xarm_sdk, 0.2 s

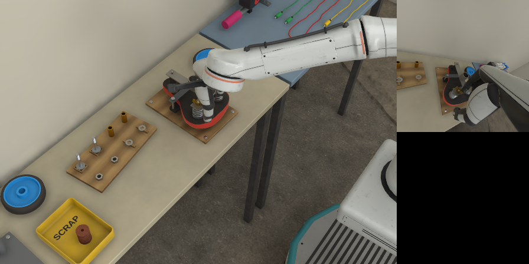R 587 235 125, -1 0 -100, 71 -71 -1, 30, tips 22 31 176, 21 103 178, 9 62 106, -14 57 94, -30 56 85. Base. Camera 54 965 1146, 38 -50 -78, -79 -61 0
arm.set_servo_cartesian([587.3, 234.6, 125.0, -179.7, 0.3, 44.9])
arm.set_gripper_position(185)
arm.move_thumb(21.6, 31.4, 176.5)
arm.move_index(21.2, 103.0, 178.1)
arm.move_middle(8.7, 61.8, 105.5)
arm.move_ring(-14.0, 57.0, 94.1)
arm.move_little(-30.0, 55.8, 84.7)
base.move(0.0, 0.0, 0.0)

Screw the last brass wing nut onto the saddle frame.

arm.set_servo_cartesian([588.7, 234.9, 126.0, -179.5, 0.3, 45.0])
arm.set_gripper_position(224)
arm.move_thumb(21.5, 22.5, 176.5)
arm.move_index(21.2, 104.0, 178.1)
arm.move_middle(8.5, 61.9, 105.2)
arm.move_ring(-14.0, 57.0, 94.0)
arm.move_little(-29.7, 55.8, 84.9)
base.move(0.0, 0.1, 0.0)
